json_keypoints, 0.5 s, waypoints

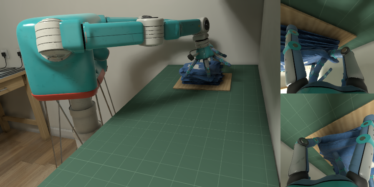R 604 14 75, 17 -1 -99, 16 99 2, 48, tips 0 -31 123, 96 0 108, 0 31 123, -97 0 108. L 665 168 69, 13 -58 -80, 70 63 -35, 1, tips 0 9 116, 89 0 115, 0 -5 114, -87 0 116. Base. Camera 305 -949 393, -2 93 -37, 99 -2 -11
{"right": {"points": [583.1, 14.8, 193.0, 598.2, -19.9, 74.1, 609.3, 47.0, 75.4], "thumb": [0.0, -30.6, 122.9], "index": [96.5, 0.0, 108.3], "middle": [0.0, 30.6, 123.0], "ring": [-96.7, 0.0, 108.0]}, "left": {"points": [649.9, 238.5, 165.2, 672.3, 175.1, 65.2, 657.6, 161.8, 72.6], "thumb": [0.0, 9.3, 115.9], "index": [88.6, 0.0, 114.7], "middle": [0.0, -5.3, 113.6], "ring": [-86.7, 0.0, 116.3]}, "base": [0.0, 0.0, 0.000]}

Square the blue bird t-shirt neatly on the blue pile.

{"right": {"points": [583.2, 14.7, 193.0, 598.2, -20.2, 74.1, 609.3, 47.2, 75.4], "thumb": [0.0, -30.9, 123.0], "index": [96.4, 0.0, 108.3], "middle": [0.0, 30.3, 122.9], "ring": [-95.9, 0.0, 108.3]}, "left": {"points": [650.0, 237.1, 165.1, 672.1, 173.5, 65.3, 658.0, 160.8, 72.3], "thumb": [0.0, 8.5, 120.0], "index": [90.5, 0.0, 113.6], "middle": [0.0, -4.5, 118.6], "ring": [-90.1, 0.0, 113.4]}, "base": [0.0, 0.0, -0.001]}
